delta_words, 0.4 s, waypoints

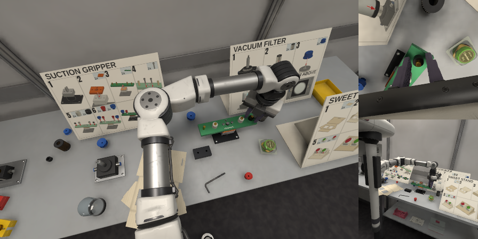R 269 559 321, -1 100 0, 84 1 -54, 29. Base. Camera 655, -3 87 49, 100 4 0

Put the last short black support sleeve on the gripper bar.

R left 2 up 35 near 1 ccw 1 B500500500
